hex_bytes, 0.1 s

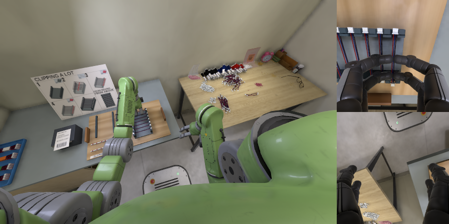R 148 601 228, 0 100 10, -100 0 3, 126, tips 18 -79 144, 18 78 144, -18 78 144, -18 -78 144. L -201 657 414, 0 100 0, -31 0 95, 0, tips 18 8 131, 18 -7 130, -18 -8 131, -18 8 131. Base. Camera 714, 0 85 53, 100 0 0

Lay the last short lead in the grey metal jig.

8008008008008008000008008008008008008008008008008008008007FF80081B800800800FFF800800800800800800800800800800800800800800800
